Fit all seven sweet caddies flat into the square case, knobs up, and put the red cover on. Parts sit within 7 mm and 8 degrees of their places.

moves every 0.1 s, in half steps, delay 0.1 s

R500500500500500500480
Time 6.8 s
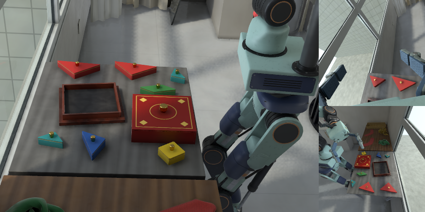C534 R500618643445546570583535543138e617547606

R498508499499502498500
R496518499499504496460
R491538497498510492500
R486564494495518489460
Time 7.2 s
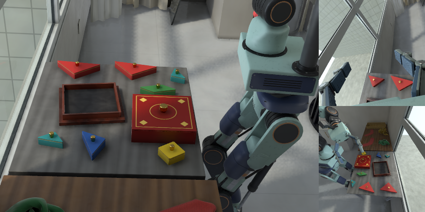C534 R499621643447547571585534541111e614547605

R481582491493522485500
R479592492490524482469
R479594494488524483500
R479596494489526485470
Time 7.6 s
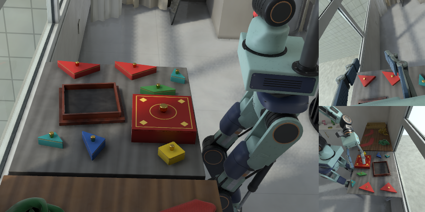C534 R495642641469558575595524521060e584546597

R479596492487526485500
R481594491485524486500e393536472
R481594491485524486500
R478596490484524488500
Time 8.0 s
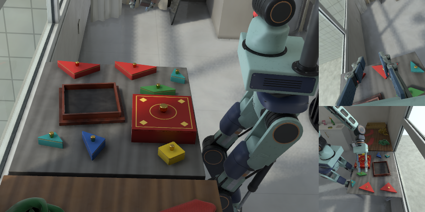C534 R491661640489567574599515502042e565552592

R478594490483524491500
R481592491483524491500
R481590491481524491500
R479584492481522493500
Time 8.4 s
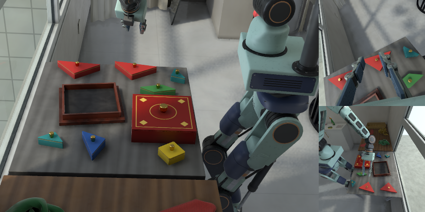C534 R486682638508575565598505482042e543564590

R484566494486516496500
R490544495491510498500
R497520497
R500506500
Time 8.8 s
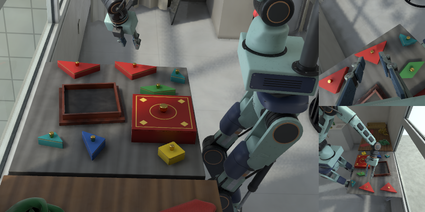C534 R483695636518580557595500470042e531575594

R500500500498500501500
hold
hold
R501508504
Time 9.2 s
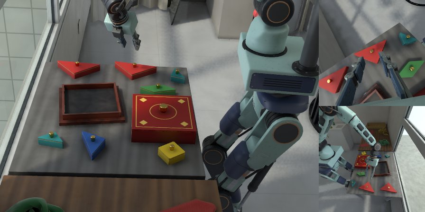C534 R483695636518581556595500470042e531575594

R502520512
R504544526
R505570538
R507570536
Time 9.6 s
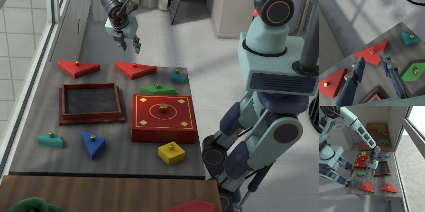C534 R483702640518581556595500470042e528578595

R506550525
R504526513
hold
hold
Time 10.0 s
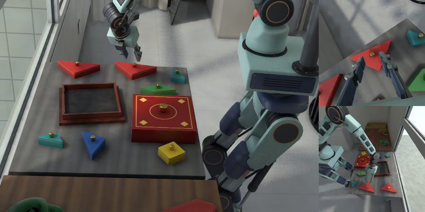C534 R484712645518581556595500470042e523584597

hold
hold
R500510506
R504520513
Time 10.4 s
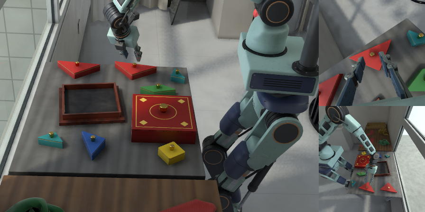C534 R484713646518581556595500470042e523585597

R506530521502500499500
R508536525
R507534523
R506528519
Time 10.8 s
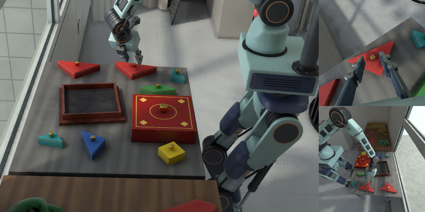C534 R486719650518580557595500470042e520589598

R504518513501500502500
R502512508
R503506503
R501504504
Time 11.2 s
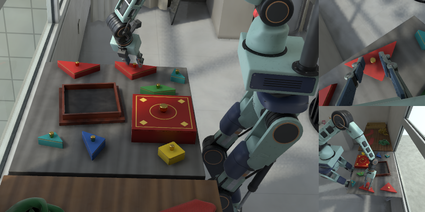C534 R486723653518580557595500470042e518592599

hold
hold
R500500500500500500460
R500500500500500500460
R500500500500500500460
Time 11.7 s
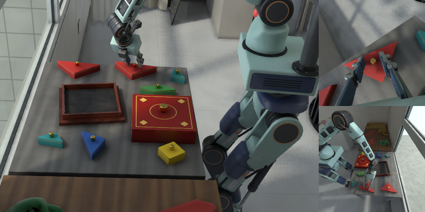C534 R487723653518580557595500470041e518592599

R500500500500500500466
hold
hold
hold
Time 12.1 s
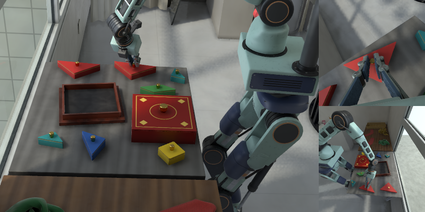C534 R487723653518580557595500470014e518592599

hold
hold
hold
R500490500
R499478498
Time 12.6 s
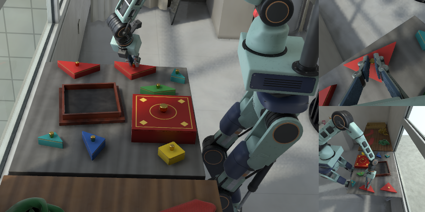C534 R487723653518580557595500470014e518592599

R499458496500494500500
R495440491500488500500
R491432484500478500500
R489436478499470498500
